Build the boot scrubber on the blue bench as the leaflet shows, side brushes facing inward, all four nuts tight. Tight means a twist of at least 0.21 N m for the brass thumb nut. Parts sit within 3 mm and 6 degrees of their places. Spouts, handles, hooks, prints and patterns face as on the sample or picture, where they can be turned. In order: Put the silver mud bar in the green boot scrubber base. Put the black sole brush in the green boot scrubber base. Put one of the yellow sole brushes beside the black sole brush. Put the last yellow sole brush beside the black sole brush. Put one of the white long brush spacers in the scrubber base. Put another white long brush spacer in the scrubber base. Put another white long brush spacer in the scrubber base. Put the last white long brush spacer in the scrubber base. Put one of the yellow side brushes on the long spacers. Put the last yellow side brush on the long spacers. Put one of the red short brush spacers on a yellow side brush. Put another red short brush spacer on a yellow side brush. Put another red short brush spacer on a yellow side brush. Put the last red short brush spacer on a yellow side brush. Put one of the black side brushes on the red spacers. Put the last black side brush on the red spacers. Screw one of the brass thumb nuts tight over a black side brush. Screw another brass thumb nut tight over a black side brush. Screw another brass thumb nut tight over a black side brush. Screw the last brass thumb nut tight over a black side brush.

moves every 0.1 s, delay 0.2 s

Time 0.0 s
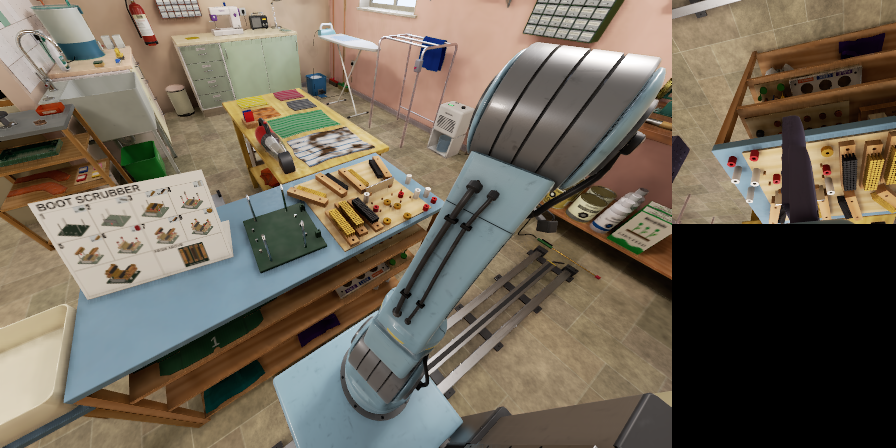C547 R599610353501600500415501448072e545523304 E468547

hold
B500495500
B500484500
B500469500
B500456500
B500449499
B500447499
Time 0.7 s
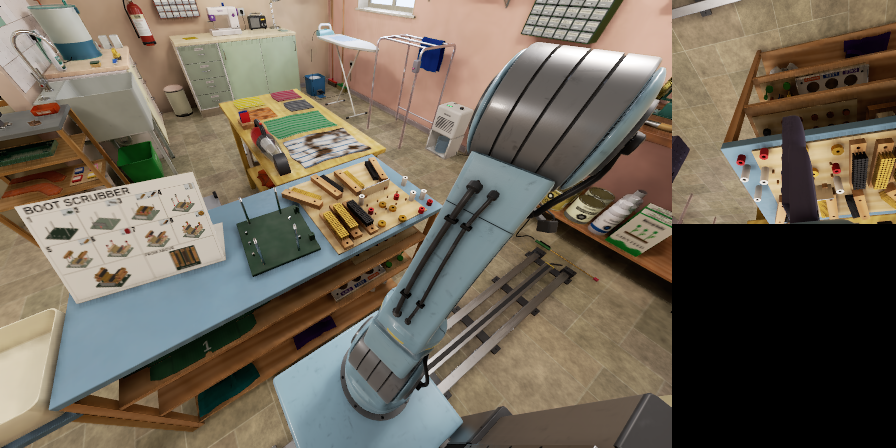C547 R599610353501600500415501448072e544523302 E468547

B500450500
B500458500
B500472500
B500487500
hold
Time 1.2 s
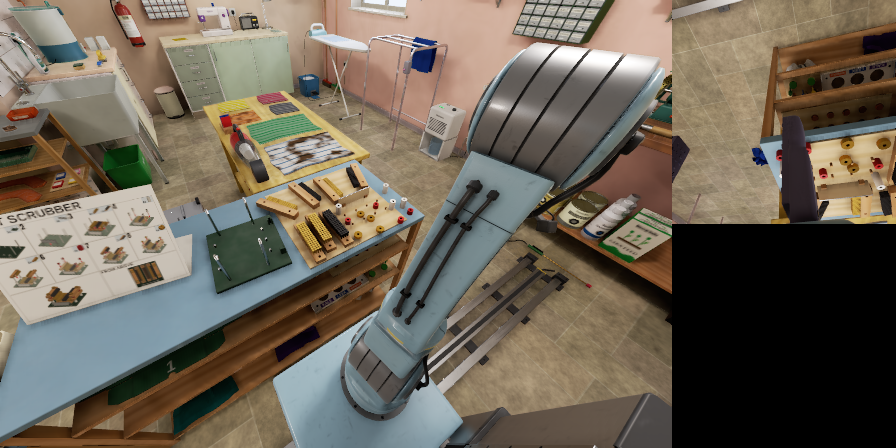C547 R599611353501600500415501448072e544523303 E468547

hold
hold
hold
hold
hold
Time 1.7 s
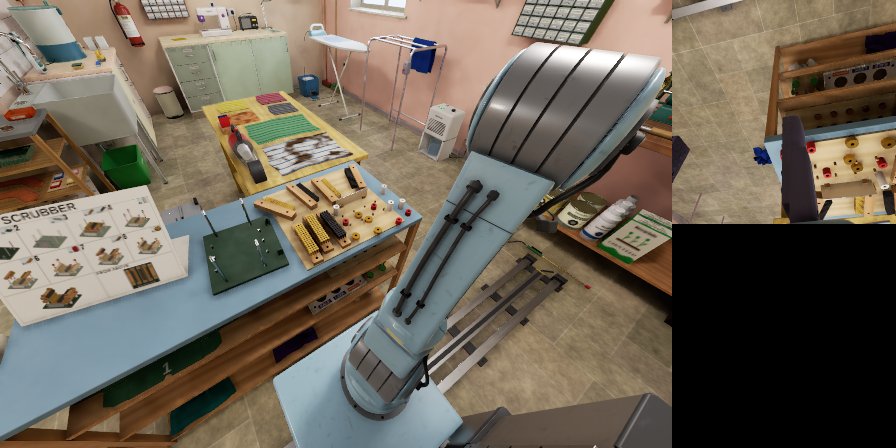C547 R599610353501600500415501448072e545523304 E468547

E512505
E533512
E551519
E551519
hold
hold
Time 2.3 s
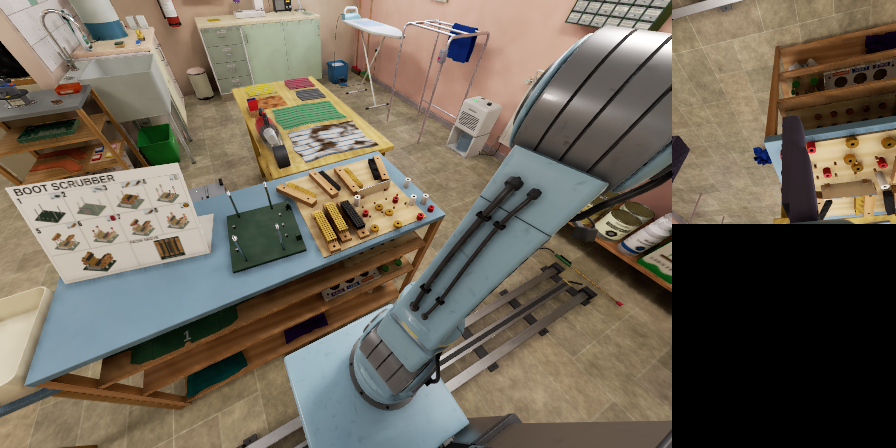C549 R612610342501600500410501457072e553522299 E475549

hold
hold
hold
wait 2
R494498509500504500500
R486497519500508500460
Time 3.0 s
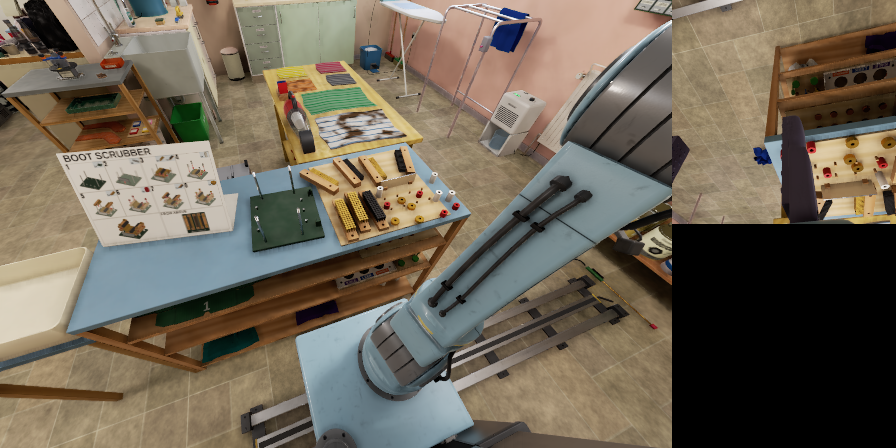C552 R623609329501600500405501468072e560521293 E481552

R478504530500512500460
R473512538500515500460
R472516541500517500460
R472516541500517500466
R471515541500517500500
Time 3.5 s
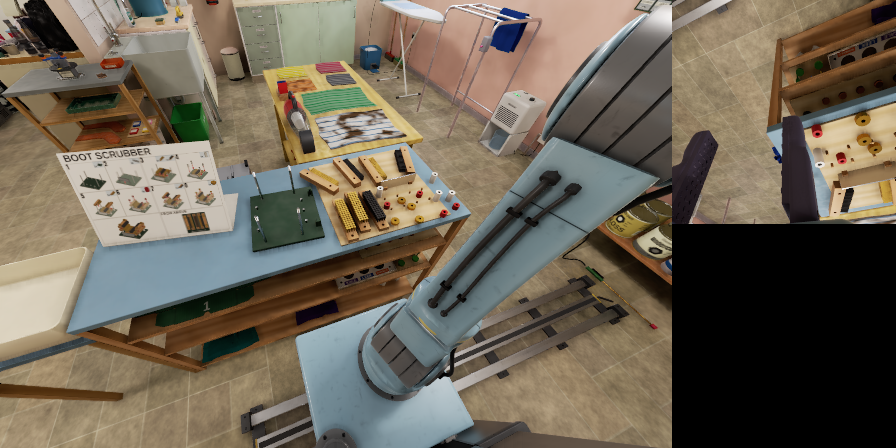C552 R613612344501600500401501488042e558521297 E481552

R470516542500517500500
R471516541500517500500
R472516541500518500500
R471516541500518500500
R471516541500517500500
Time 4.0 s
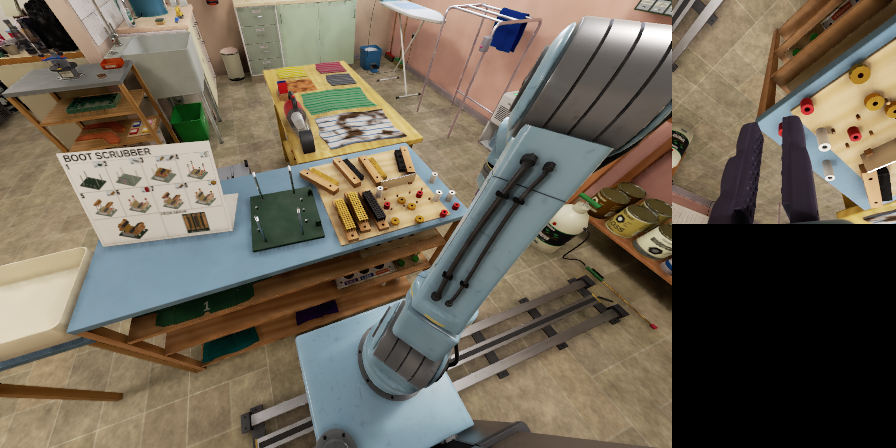C552 R597621367501600500402501521015e558525309 E481552

R471516541500517500500
R471516541500517500500
R470516542501517500500
R471516542501518500500
R471516542500518500500
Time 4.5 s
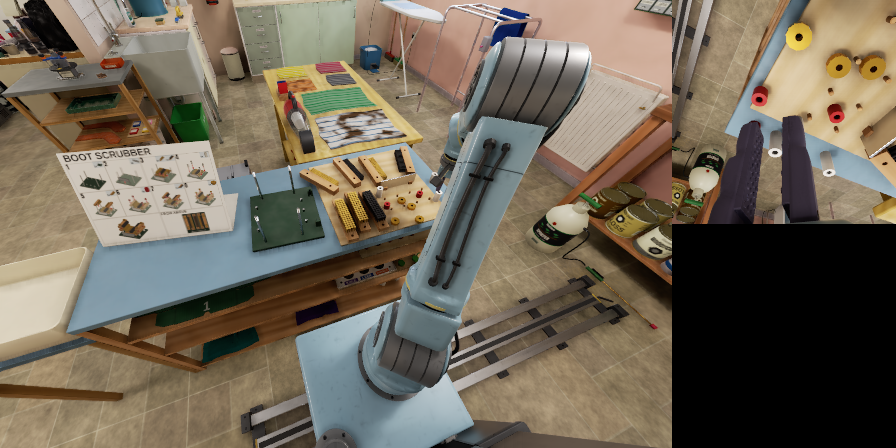C552 R581629390501600500414501551015e554532327 E481552

R471517541500517500500e489522532
R472516541500517500500
R472516541500517500500
R470517542501517500500
R470517541501517500500
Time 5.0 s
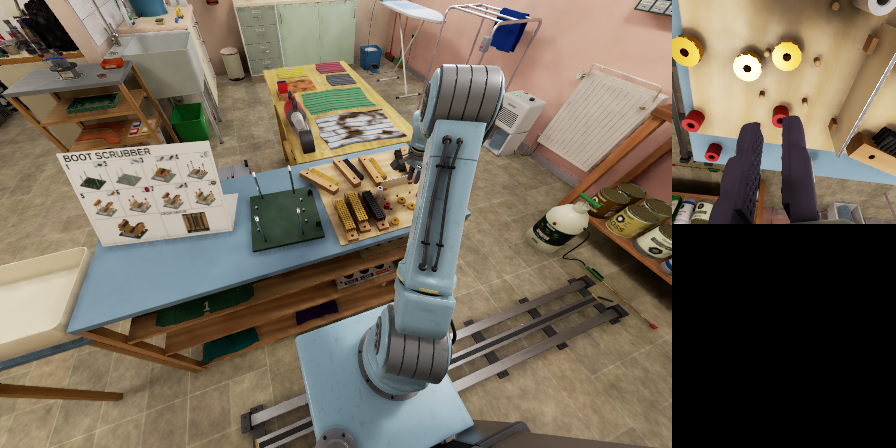C552 R566638413501600500436501576015e547543345 E481552

R473515540500517500500
R474515539500516500500
R477513532501513500500
R484509522501509500500
R492504511
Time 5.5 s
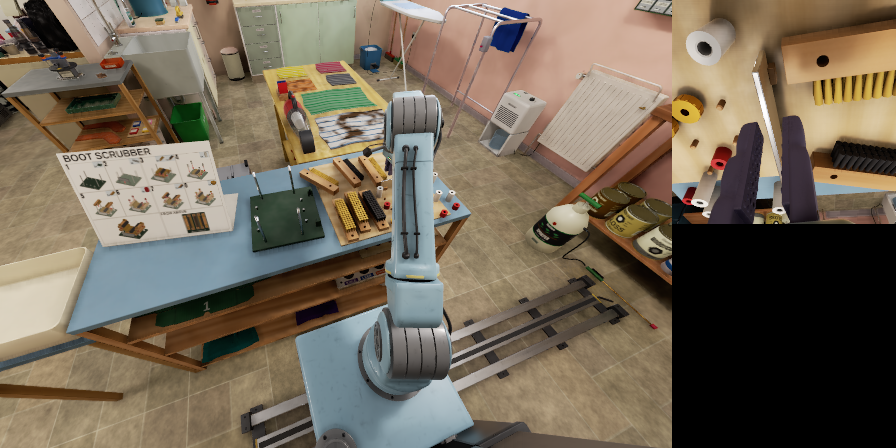C552 R550647435501600500463501593015e537561361 E481552

R498501503500501500500
R501499500
hold
R502500499
R510499494
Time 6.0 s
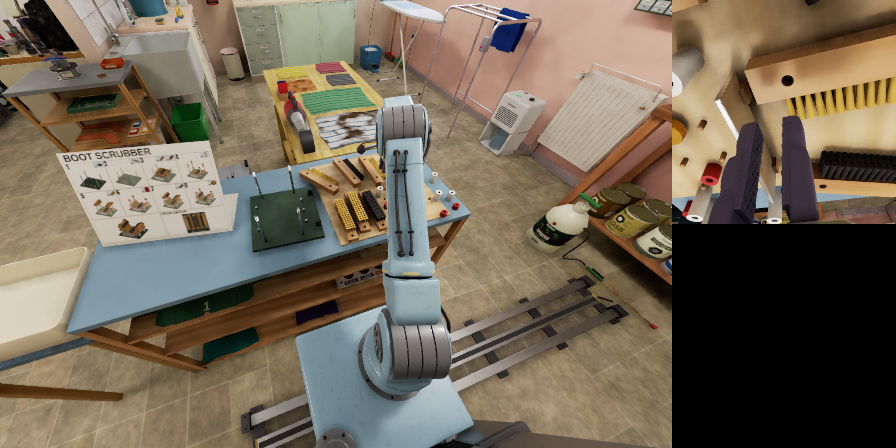C552 R547649439501600500468500595015e534567365 E481552

R518500489
R523505484501500500500
R523510484
R515515490
R505519497
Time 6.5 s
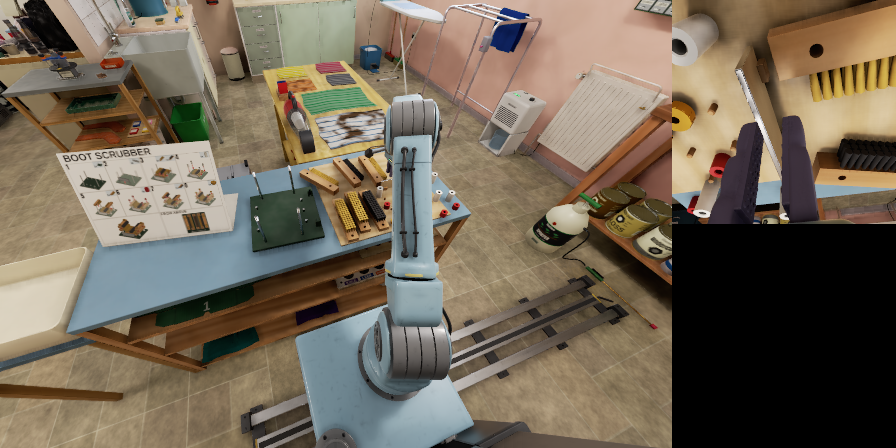C552 R554649435501600501468500595015e537563363 E481552

R500519499
R500513499
R501507498
R501502498
hold
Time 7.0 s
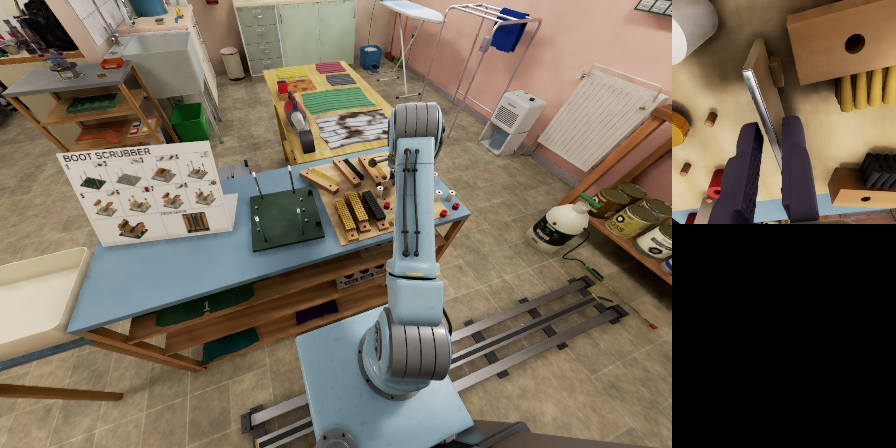C552 R558658432501600501468499595015e540565364 E481552

R500500499
R500500499500500500485
R500500500
hold
hold
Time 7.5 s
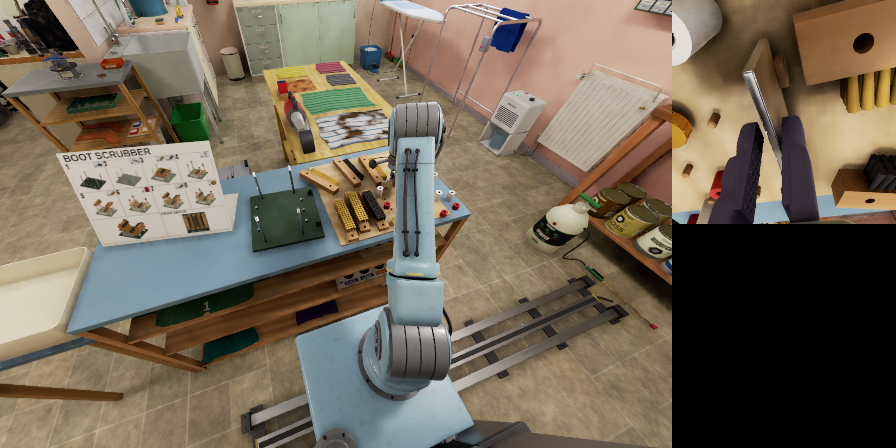C552 R558658431501600501468499595013e540565364 E481552

hold
hold
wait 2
R500491500
R499481500
R497469499500502500500
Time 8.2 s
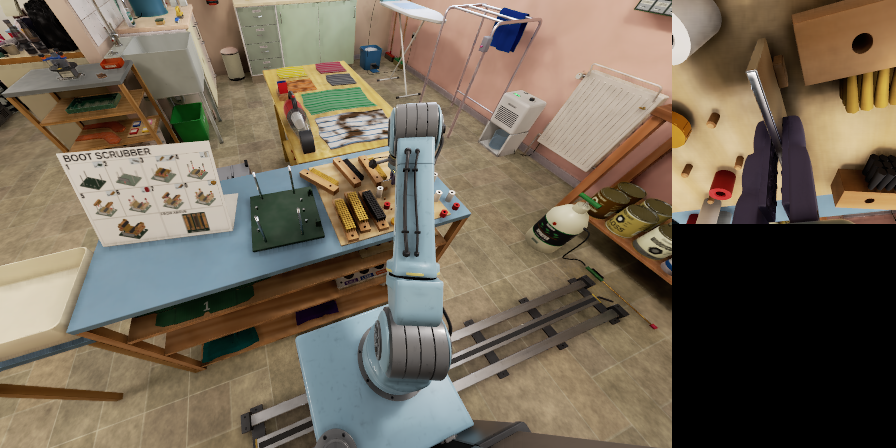C552 R558658432501600501468499595005e540565364 E481552

R492462497500505500500
R477468492500514499500
R461480487500524499500
R451492485500529500500
R450497484500531500500
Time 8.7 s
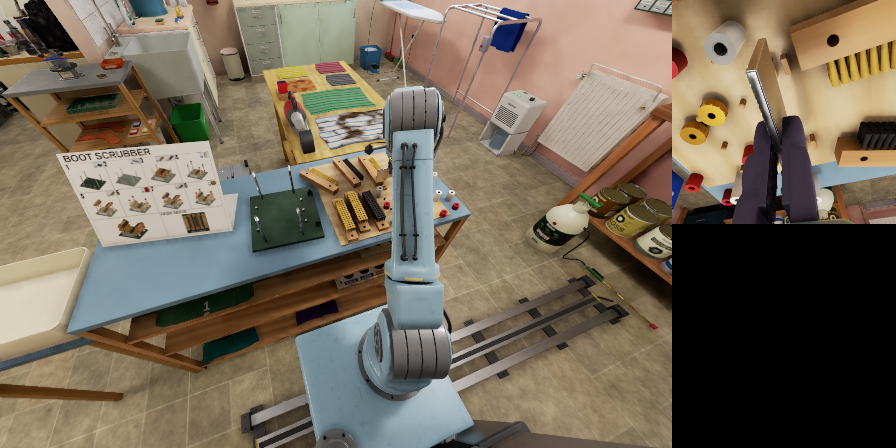C552 R550643429501600501483499599005e535557358 E481552

R450500484500531500500
R450501485500530500500
R450500484500530500500e466495486
R450500484500530500500
R452500484500530500500
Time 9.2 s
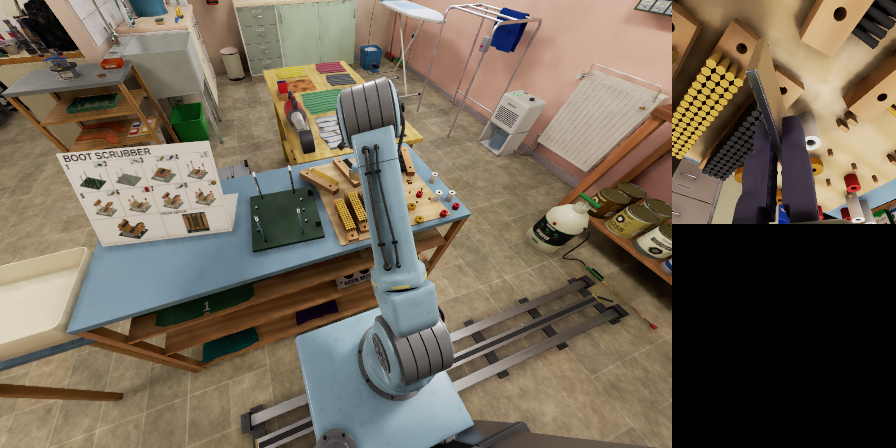C552 R523642421501600501541499591005e514551351 E481552

R450500484500531500500
R451500485500530500500
R451501484500530500500
R452502484500529500500
R458504486500526500500
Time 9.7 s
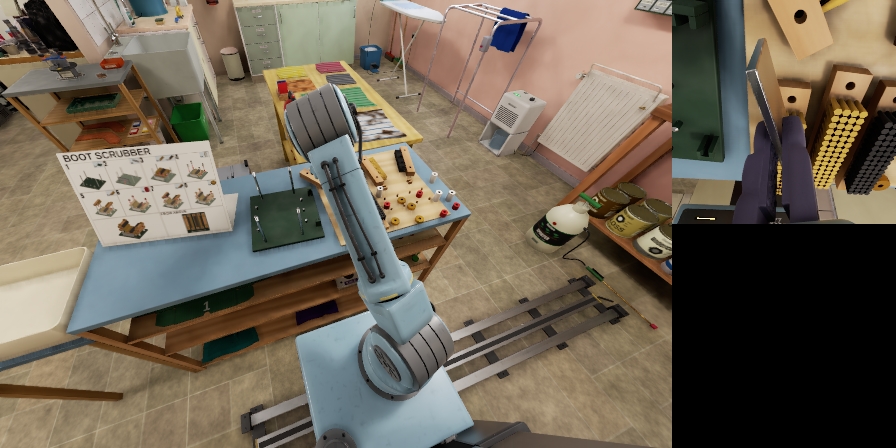C552 R495643412500600501584499554005e494551342 E481552

R474510492500516500500
R489514497500506500500
R500510500
hold
R500499500499500500500
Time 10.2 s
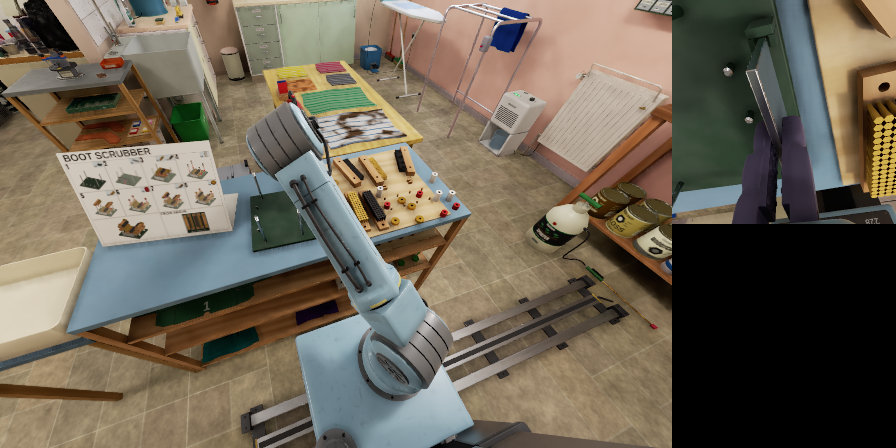C552 R480648407500600502597499525005e480555336 E481552

hold
hold
R500498499502500501500
R499498499504500502500
R499501499503500501500
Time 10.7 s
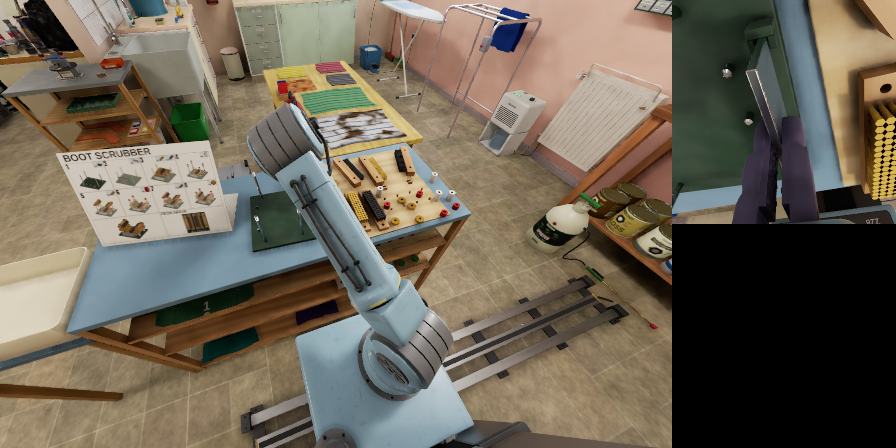C552 R480648407500600501597500525005e481556336 E481552

R499504499
R500504498
R501501497
R501501498498500500500
R500504500496500499500
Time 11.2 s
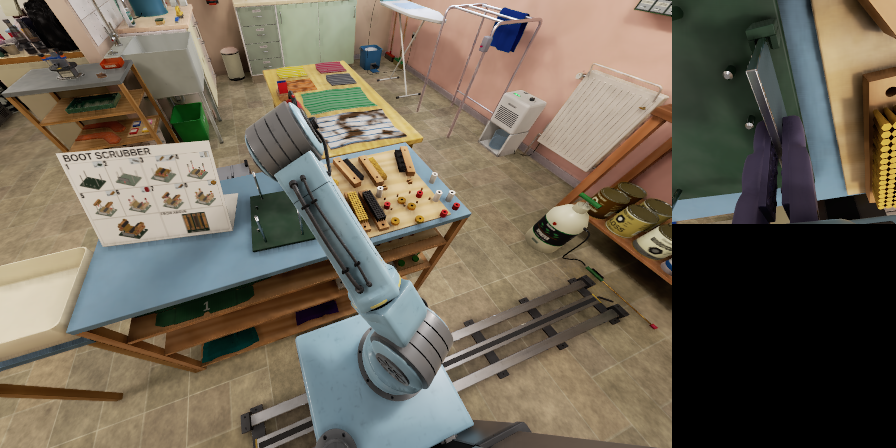C552 R480649407499600505597500525005e480555335 E481552

R500507502
R499510502498500500500
R500512501
R500512500
R500509500
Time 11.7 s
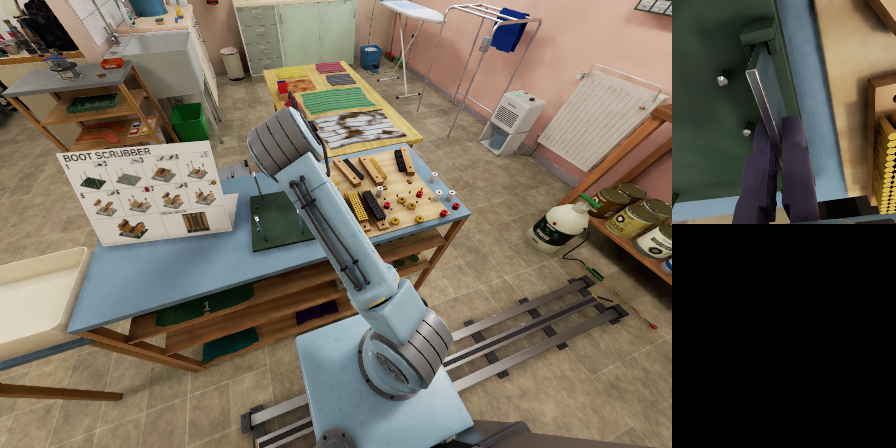C552 R480652407500600501597500525005e480557338 E481552

R500505500
hold
hold
R500500500500500500510
R500500500500500500506
hold
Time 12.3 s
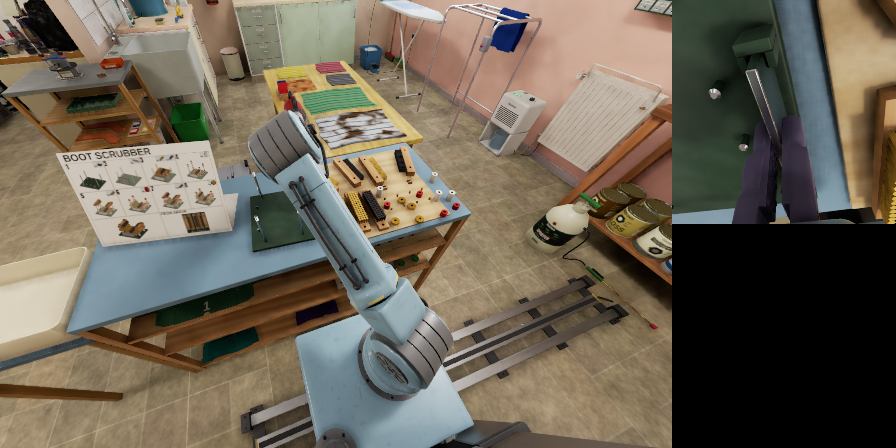C552 R480657407499600501597500525005e479560339 E481552

hold
hold
hold
hold
hold
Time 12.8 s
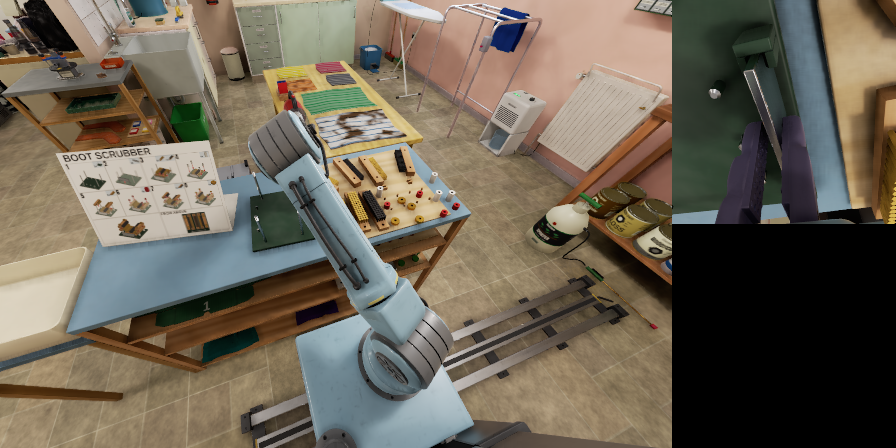C552 R480657407499600501597500525012e479560339 E481552

hold
R501489501
R503478501
R511470501
R520470503500499500530
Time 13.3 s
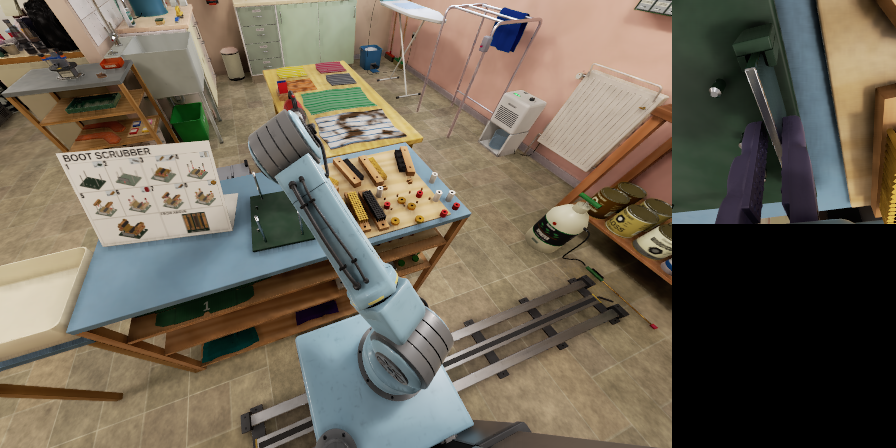C552 R480655407499600501597500525012e480559339 E481552

R533482505
R542495507500499499500
R546502508500498499500
R547503508500498500500e527496515
R548503508
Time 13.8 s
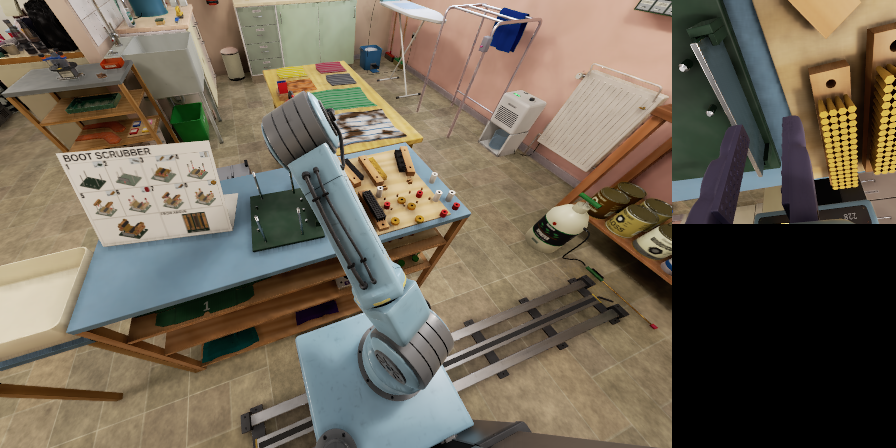C552 R494644409500600501596500526032e488552338 E481552

R549503508500498500500
R547504507
R548504508500498500500
R546503508
R544503507500499499500
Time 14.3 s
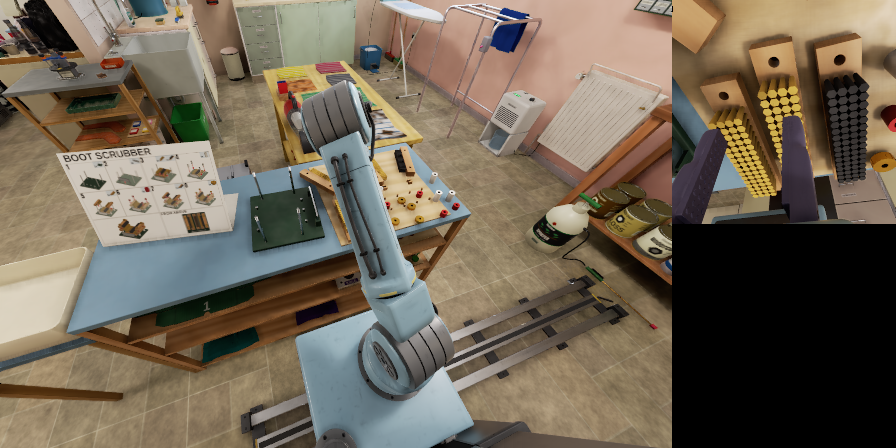C552 R520646413500600501596500530042e502551346 E481552

R534503505500499499500
R525502504500499500500
R512500502
hold
hold
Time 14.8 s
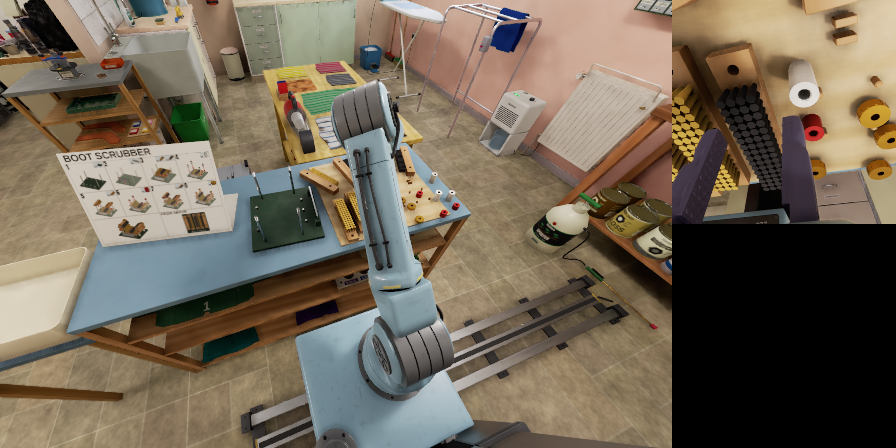C552 R541647416500600501595499532042e513553352 E481552

R500500500
hold
R500501498
R499503490
R498504479
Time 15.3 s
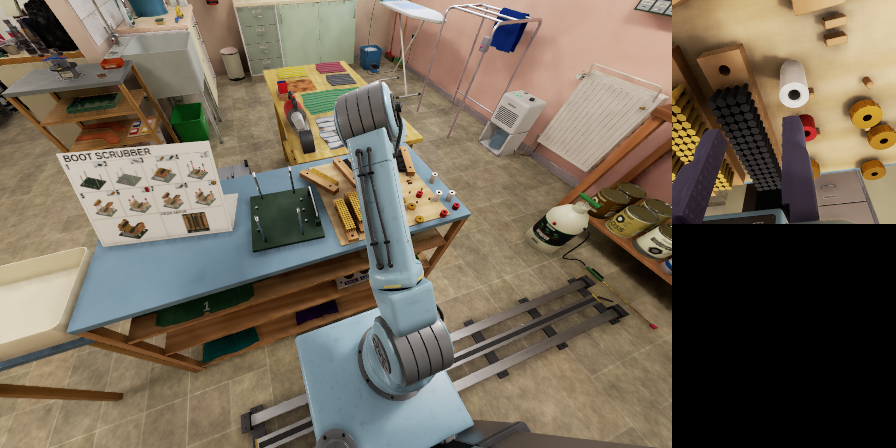C552 R542647416500600501595499532042e514553353 E481552

R498507468
R497511463
R498517474
R499521488
R500523497
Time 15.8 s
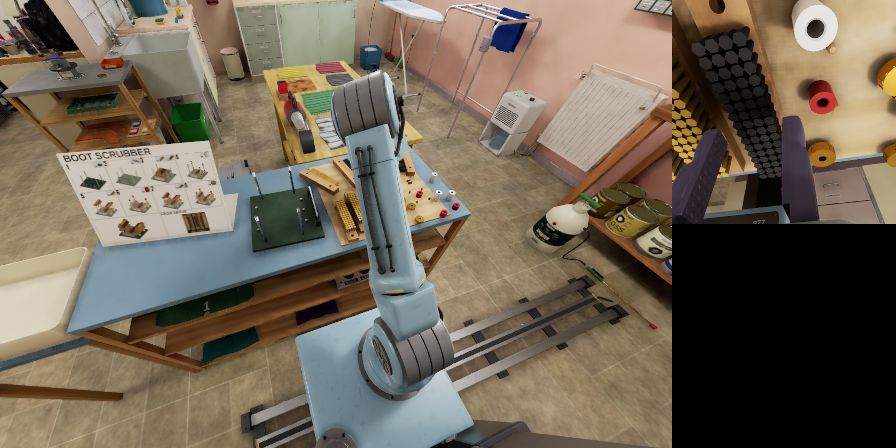C552 R541652402500600501595499532042e512548347 E481552

R500521499
R500517500
R499513500
R498507500
hold
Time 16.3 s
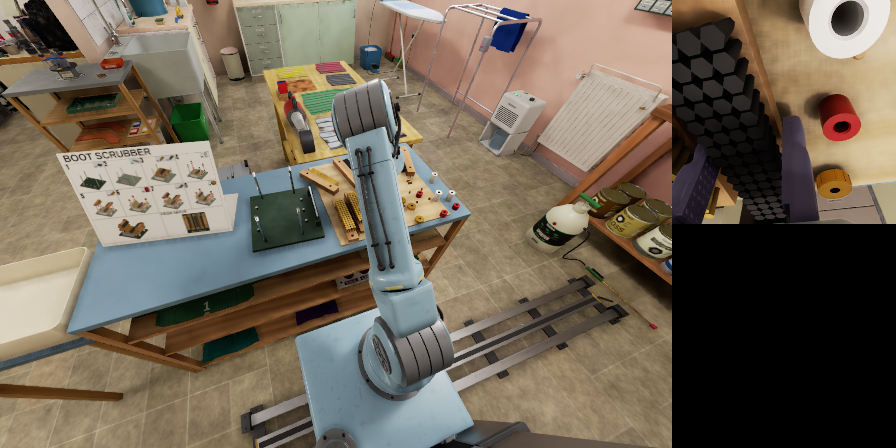C552 R541663401500600501595499532042e513552351 E481552

R499500500
R499500500500500500460
R500500500500500500460
R500500500500500500461
hold
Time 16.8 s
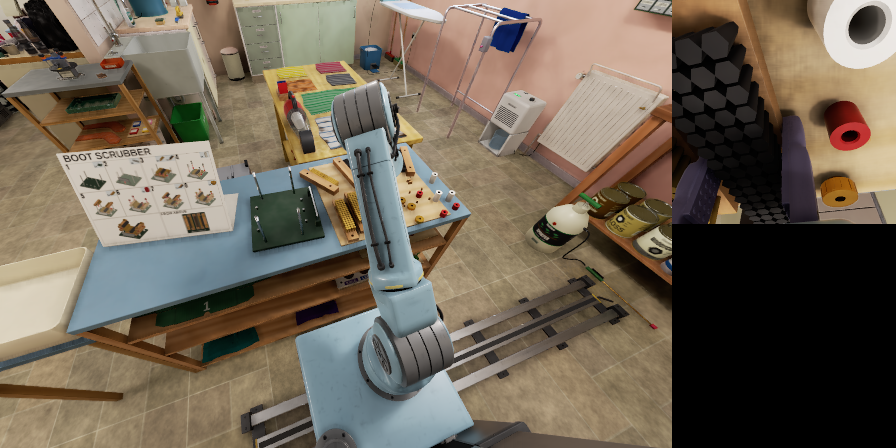C552 R540664401500600501595499532037e512553352 E481552

R500500500
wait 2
R500491500
R500480500e502487489
R496468499500498500500
R490462499500495500500
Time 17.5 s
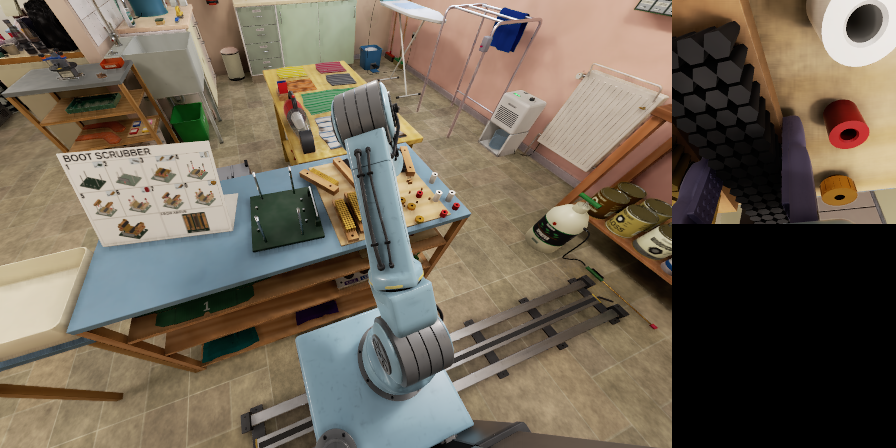C552 R540662401500600501595499532036e512552351 E481552

R473469499500487500500
R457480498500479500500
R448490498500476500500
R446495498500475500500
R446497498500474500500
